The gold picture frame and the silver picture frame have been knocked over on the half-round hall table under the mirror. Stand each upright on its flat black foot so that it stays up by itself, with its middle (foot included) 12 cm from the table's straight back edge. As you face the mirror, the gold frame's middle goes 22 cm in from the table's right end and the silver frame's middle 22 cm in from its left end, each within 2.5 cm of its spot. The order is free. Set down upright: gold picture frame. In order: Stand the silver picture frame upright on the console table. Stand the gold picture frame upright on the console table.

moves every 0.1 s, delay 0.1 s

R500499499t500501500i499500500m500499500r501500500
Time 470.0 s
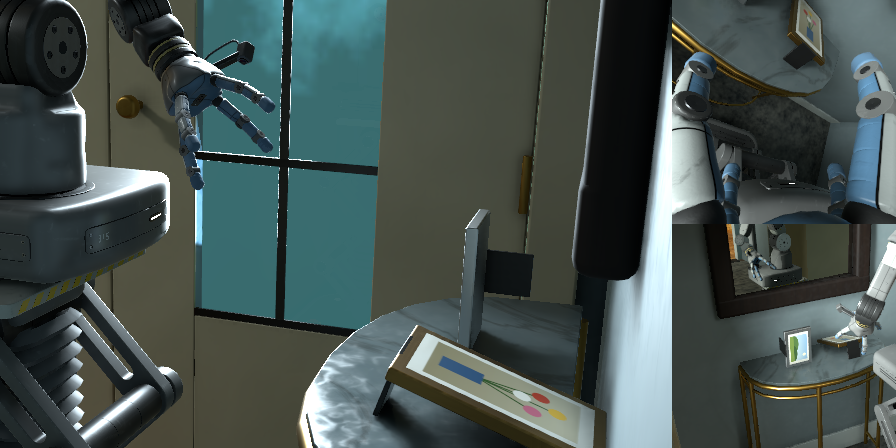C513 R469539532558567455448488416127t500427623i572500623m500572623r428500623e422444521

R503498499503501499500t500512500i488500500m500488500r512500500
R508497499507504498500
R513496499511506496500t500511499i489500499m500489499r511500499
R517495499513507495500t500507499i490500499m500490499r510500499
R518494499515508495500t500506500i489500500m500489500r511500500
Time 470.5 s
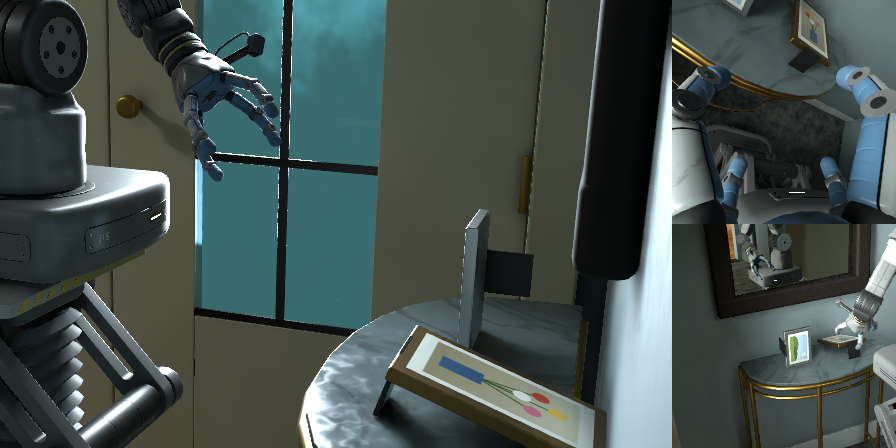C513 R474538532558570459442501419107t500440623i560500623m500560623r440500623e423443518

R519493499516509495500t500505500i488500500m500488500r512500500
R518492498515510495500t500505500i488500500m500488500r512500500
R517492497515510495500t500507500i495500500m500495500r505500500
R517492497515510496500t500508500i495500500m500495500r505500500
R516492497515511496500t500509500i497500500m500497500r503500500
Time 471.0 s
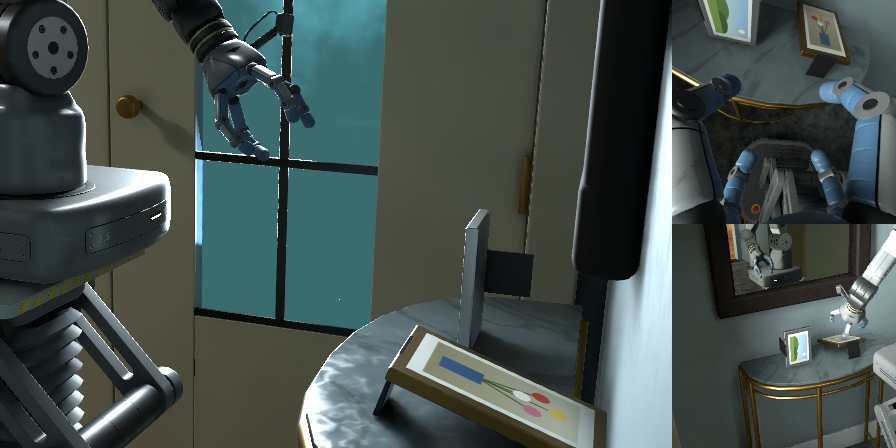C513 R484535531559575469430529435084t500449623i546500623m500546623r454500623e423442511

R516492498515511496500t500499501i494500500m500494500r506500500
R515492498514511497500t500508500i481500497m500481497r519500497
R515492497514511498500t500504500i495500500m500495500r505500500
R515492497515512498500t500514497i487500497m500487497r513500497
R514492498514512499500t500500499i509500501m500509501r491500501
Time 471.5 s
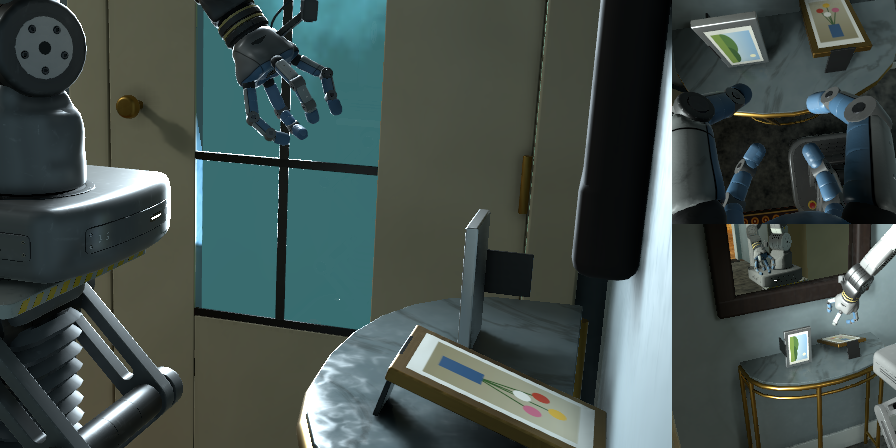C513 R493531530557579478420547462063t500458623i534500622m500534622r466500622e422441507

R513493499514512499500t500498500i509500501m500509501r491500501
R513493498514512499500
R513493498514512499500
R513493499514512500500
R513494499514512501500
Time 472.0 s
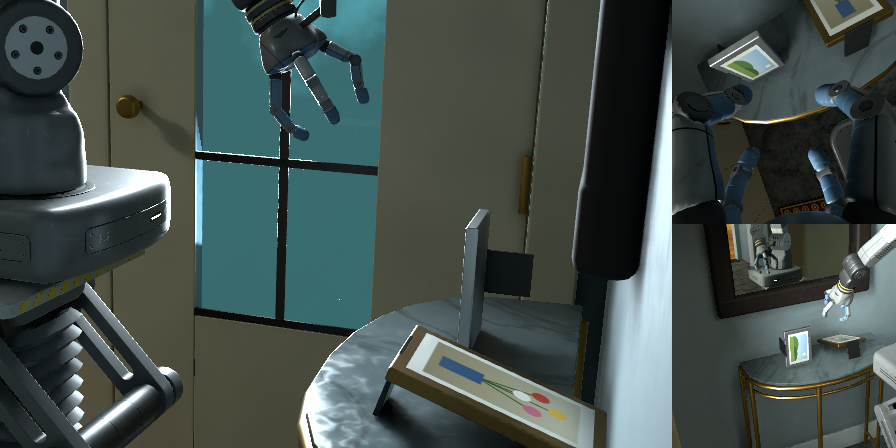C513 R501528530555583487416555496071t500458623i542500623m500542623r458500623e423441505

R513494499514512501500
R513494499514512500500
R513495499513513500500
R513496499513513501500
R513496498514512502500
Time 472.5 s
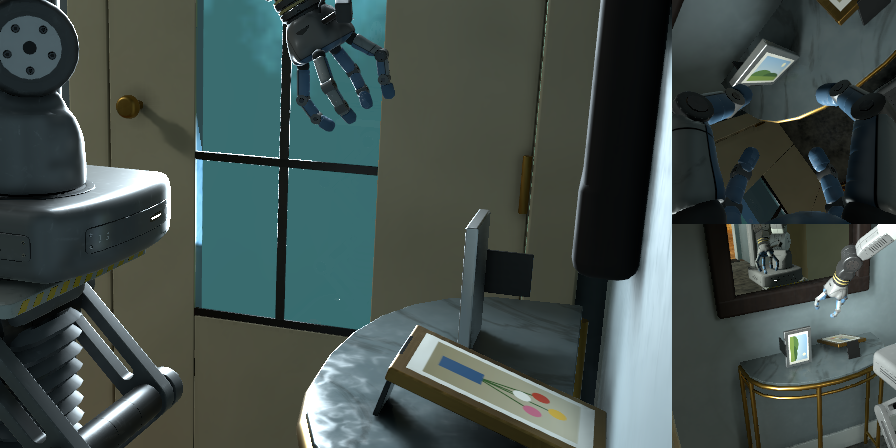C513 R509526529552586496419550530072t500458623i542500623m500542623r458500623e425441505

R513496498514512502500
R512497498513513502500
R512498497513513502500
R512499497514513502500
R512500497513513502500
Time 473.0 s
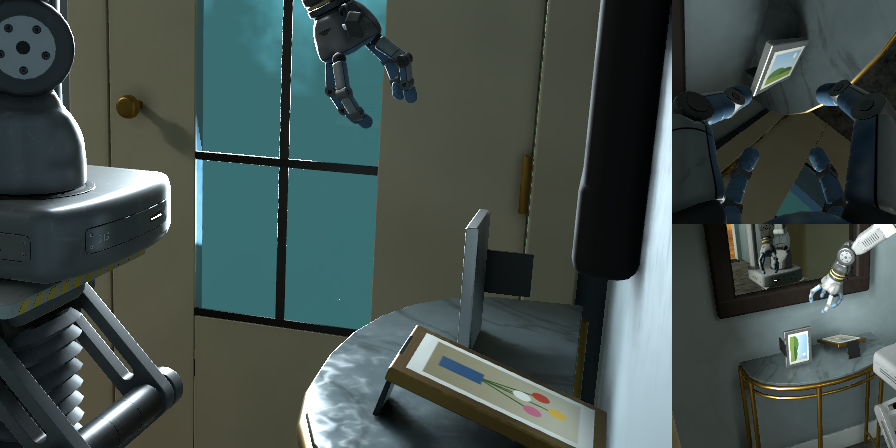C513 R516525529549587507429535561072t500458623i542500623m500542623r458500623e430442505

R511500496513512503500
R510502496513512504500
R510502496513513504500
R510503496513513504500
R509504496513512504500
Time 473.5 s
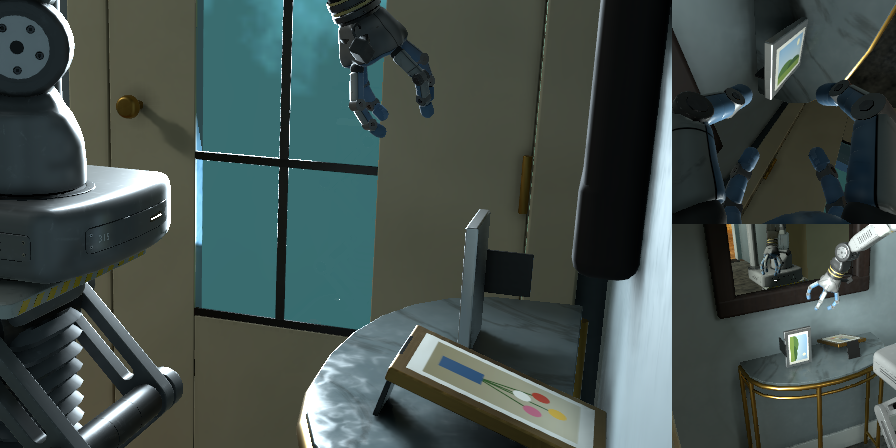C513 R523526527546587517445513583072t500458623i542500623m500542623r458500623e436444505

R508505496513512505500
R508505496513512505500
R507506496513512505500
R507507496513512506500
R507507495513512506500
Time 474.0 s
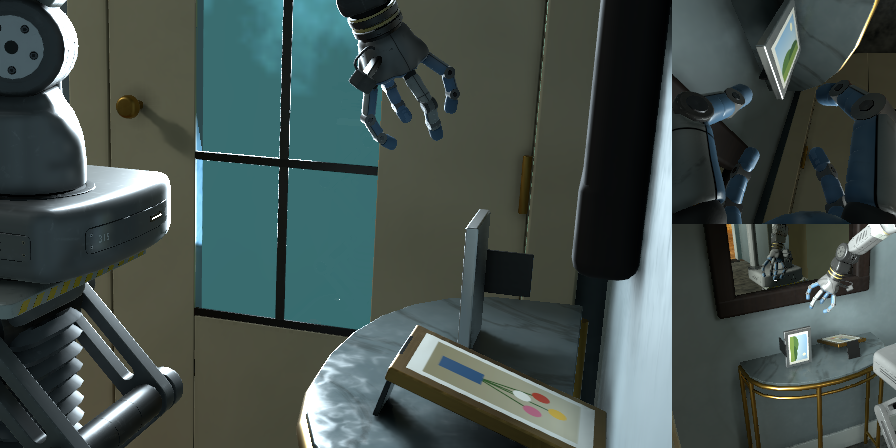C513 R528530526543586528466486593072t500458623i542500623m500542623r458500623e442446503

R506508495513512506500
R506508496513512507500
R506508496513511507500
R506508496513511507500
R505509496513511507500
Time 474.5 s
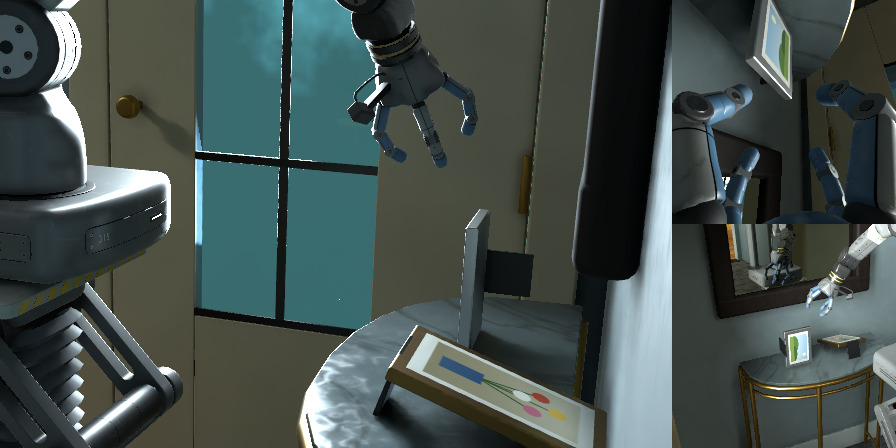C513 R532535524540582540491460591072t500458623i542500623m500542623r458500623e450450501

R505509495513511507500
R505509495513511507500
R505509495513511507500
R506509496513510508500
R505509495513510508500
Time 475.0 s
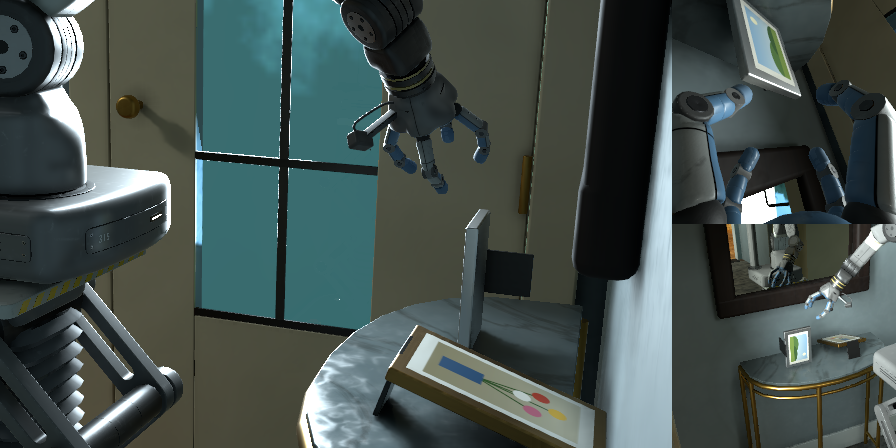C513 R535541522539576552516439578072t500458623i542500623m500542623r458500623e457455497

R505509495513510508500
R505509495513510509500
R505510495513510509500
R504511494513509509500
R504511494513509510500
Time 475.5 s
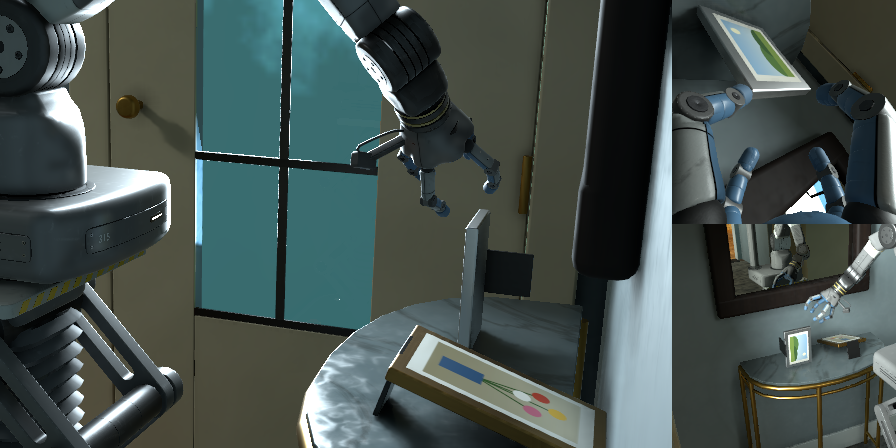C513 R538547520538568563540427555072t500458623i542500623m500542623r458500623e464462492

R504511494513509510500
R504512494513509510500
R504512493512508511500
R503512494512507512500
R502513494512507512500
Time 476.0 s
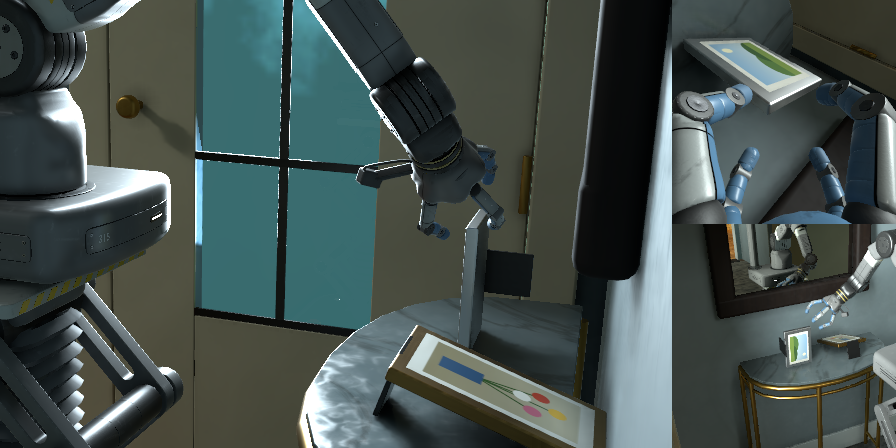C513 R541554517536559572562427528072t500458623i542500623m500542623r458500623e471471487

R502512494511507511500
R501511494510506510500
R500507496507504507500
hold
hold
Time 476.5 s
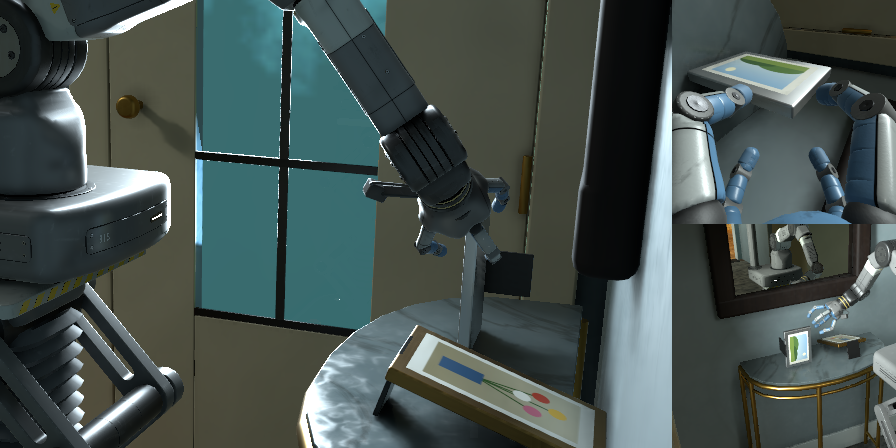C513 R542560514534552578576436509072t500458623i542500623m500542623r458500623e476481483

R499499500
hold
R499499499
R498498499
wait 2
R500500501t500501500i499500500m500499500r501500500
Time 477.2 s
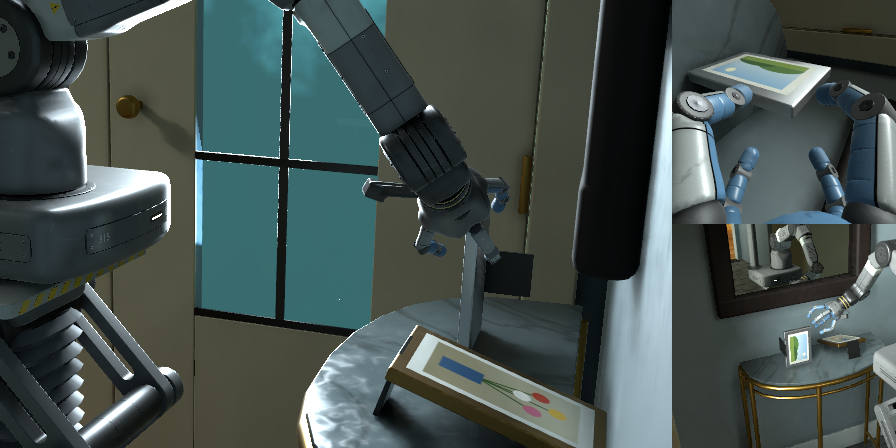C513 R542560514534552578576436509072t500458623i542500623m500542623r458500623e475481483

R502507508t500503500i495500500m500495500r505500500
R504515516t500508499i489500498m500489498r511500498
R506517522500499500500t500505500i495500500m500495500r505500500
R506516524t500505500i495500500m500495500r505500500
R504513521t500504501i496500501m500496501r504500501
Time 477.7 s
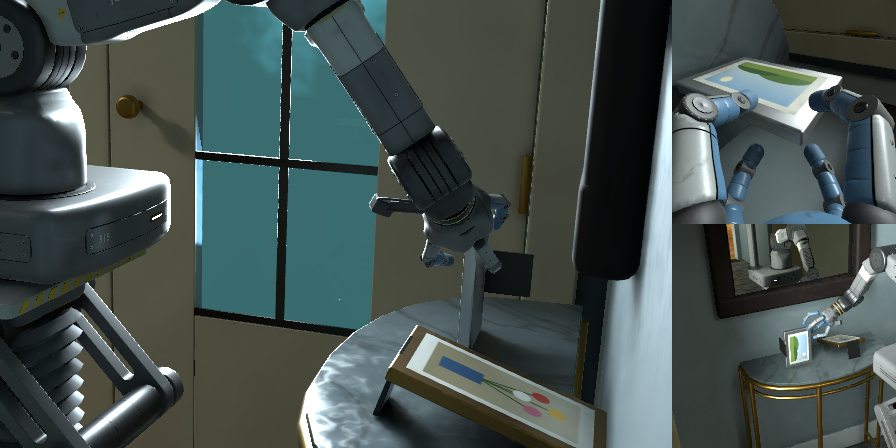C513 R545567522533552579576436510059t500464623i535500623m500535623r465500623e478486486

R503509516t500504500
R502503508t500501500i498500500m500498500r502500500
R500500502t500507498i490500497m500490497r510500497
Rt500501500i499500500m500499500r501500500
Rt500505499i493500498m500493498r507500498
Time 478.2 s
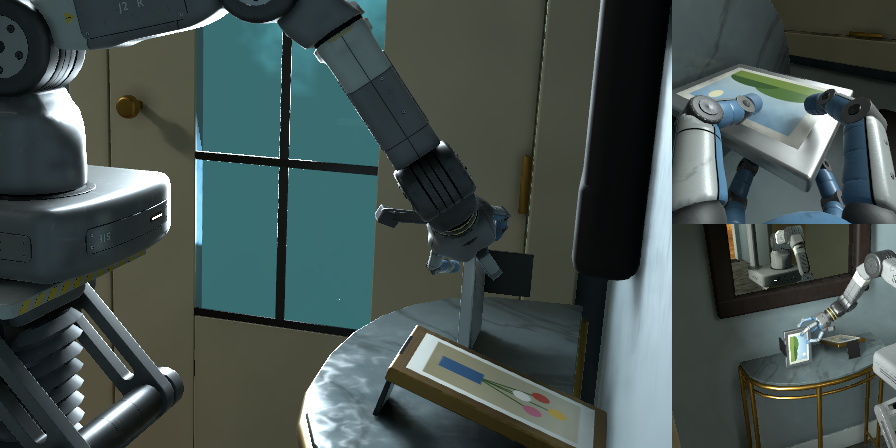C513 R546570528534552579576436510046t500470622i529500622m500529622r471500622e481490490

Rt500502501i498500501m500498501r502500501
Rt500503501i497500501m500497501r503500501
Rt500503501i498500501m500498501r502500501
Rt500504501i496500501m500496501r504500501
Rt500505500i495500500m500495500r505500500
Rt500506500i495500500m500495500r505500500
Rt500506500i495500500m500495500r505500500
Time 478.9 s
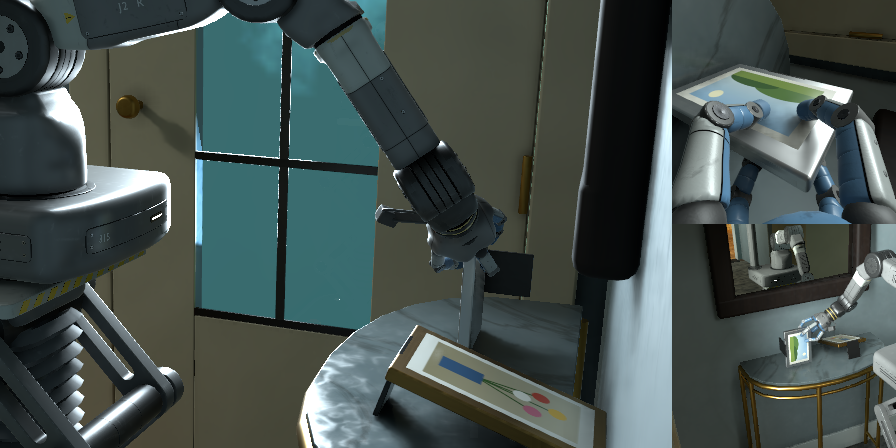C513 R546570528534552579576436510033t500476624i523500623m500523623r477500623e481490490

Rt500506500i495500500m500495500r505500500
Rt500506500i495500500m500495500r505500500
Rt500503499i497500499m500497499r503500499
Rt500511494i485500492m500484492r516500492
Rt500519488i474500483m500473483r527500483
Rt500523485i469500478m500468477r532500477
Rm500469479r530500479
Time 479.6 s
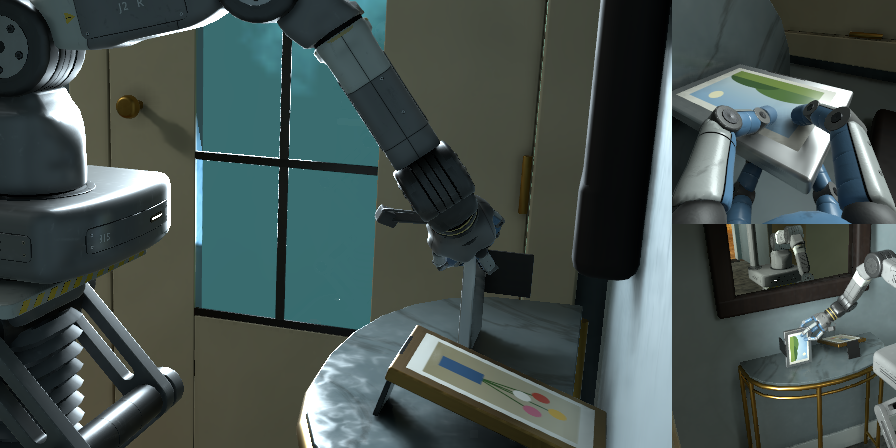C513 R546570528534552579576436510021t500483623i517500622m500517623r483500623e481490490

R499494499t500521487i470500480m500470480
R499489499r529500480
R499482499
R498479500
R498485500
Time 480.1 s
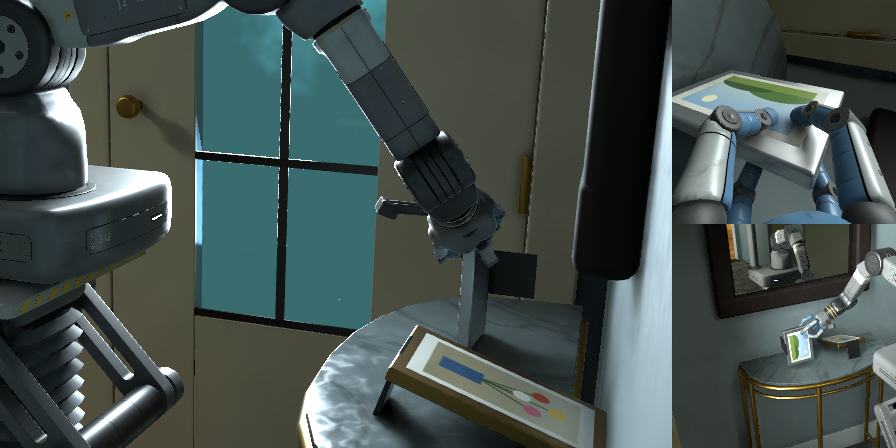C513 R547567528534552578576436510020t500484622i516500622m500517622r483500622e480487490

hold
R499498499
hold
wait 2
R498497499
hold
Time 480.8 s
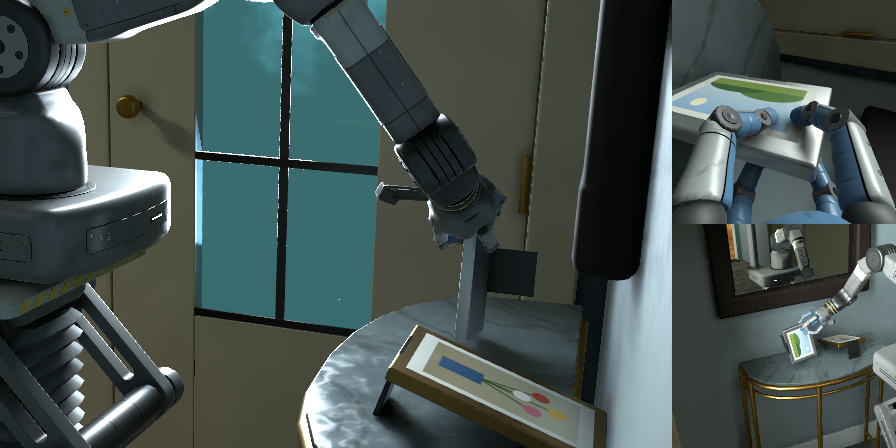C513 R546563528534552578576436510020t500484622i516500622m500517622r483500622e479484490

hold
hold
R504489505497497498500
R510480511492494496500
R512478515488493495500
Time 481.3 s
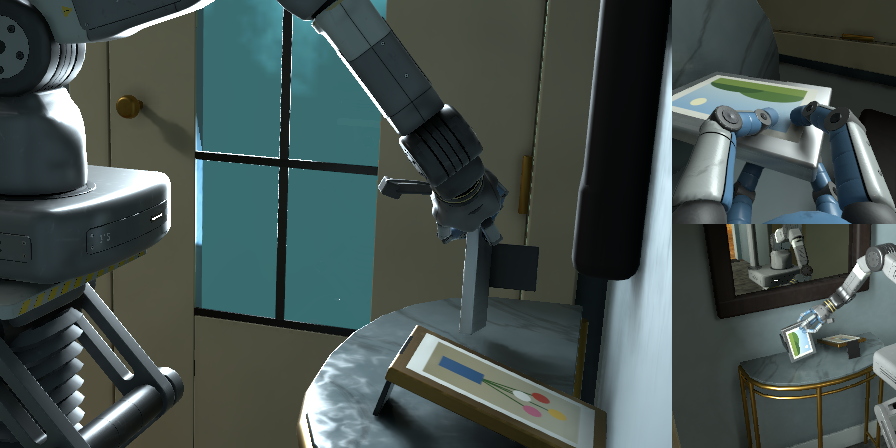C513 R548561530532554578575435515020t500484622i516500622m500517622r483500622e478484491

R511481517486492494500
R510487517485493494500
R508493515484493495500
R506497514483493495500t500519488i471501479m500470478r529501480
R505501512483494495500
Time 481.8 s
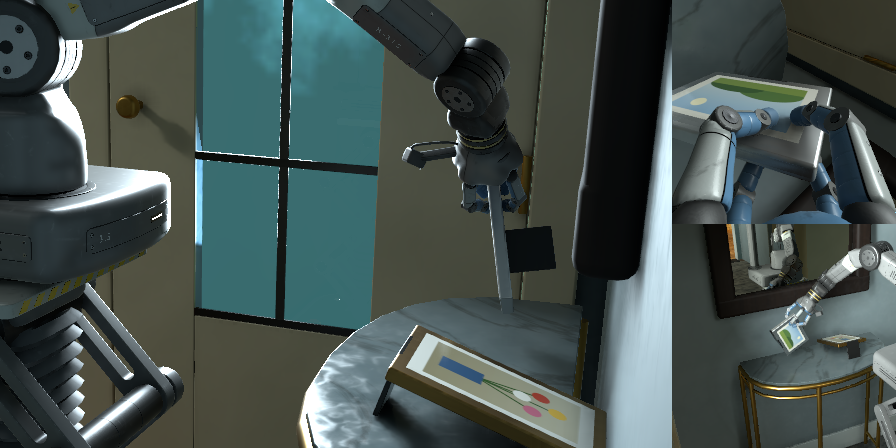C513 R554555538527573563565438544020t500484622i516500622m500517622r483500622e478480500

R503503511484494495500
R502504510484493495500
R500505509483493496500
R498506508483493497500
R495506507483493498500i471501479r529501480
